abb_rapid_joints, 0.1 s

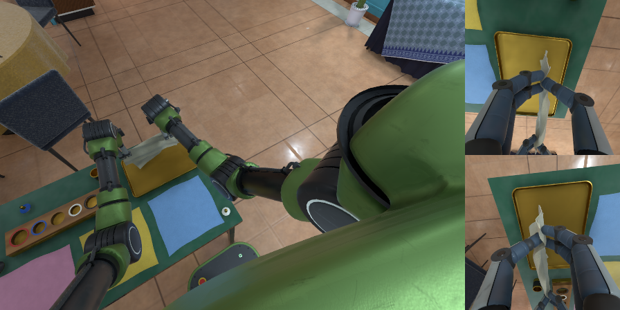R joints -15 30 72 -12 -63 -163, 697 -78 155, 0 -1 -100, -100 1 0, 0, tips 0 -6 142, 12 7 144, -12 7 144. L joints -12 29 73 -8 -63 -168, 699 107 155, 0 0 -100, 100 -1 0, 0, tips 0 7 142, 12 -5 143, -12 -5 144. Torso joints 713. Base. Head -32 60. Camera 92 -35 902, 42 -27 -87, -53 -85 0
T_ROB_R: MoveAbsJ [-15.0,29.9,71.7,-11.6,-63.2,-162.8], vmax, fine, tool0;
T_ROB_R: g_MoveTo 0.0;
T_ROB_R: Set_thumb [0.0,-6.0,141.7];
T_ROB_R: Set_index [11.5,6.6,144.3];
T_ROB_R: Set_middle [-11.5,6.7,144.4];
T_ROB_L: MoveAbsJ [-11.7,28.9,73.4,-8.0,-63.0,-167.8], vmax, fine, tool0;
T_ROB_L: g_MoveTo 0.0;
T_ROB_L: Set_thumb [0.0,6.9,142.4];
T_ROB_L: Set_index [11.5,-5.5,143.4];
T_ROB_L: Set_middle [-11.5,-4.5,143.7];
Set_torso [712.8];
Set_base [0.0,0.0,0.0];
Set_head [-32.0,60.0];

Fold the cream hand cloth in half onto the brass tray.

T_ROB_R: MoveAbsJ [-14.7,31.5,70.5,-11.4,-63.5,-163.1], vmax, fine, tool0;
T_ROB_R: Set_thumb [0.0,10.1,132.7];
T_ROB_R: Set_index [11.5,-6.3,138.1];
T_ROB_R: Set_middle [-11.5,-7.3,137.4];
T_ROB_L: MoveAbsJ [-11.6,30.6,72.1,-8.0,-63.3,-168.0], vmax, fine, tool0;
T_ROB_L: Set_thumb [0.0,-9.7,132.7];
T_ROB_L: Set_index [11.5,6.9,137.5];
T_ROB_L: Set_middle [-11.5,7.3,137.6];
Set_base [0.0,-0.1,0.0];
Set_head [-31.9,60.0];
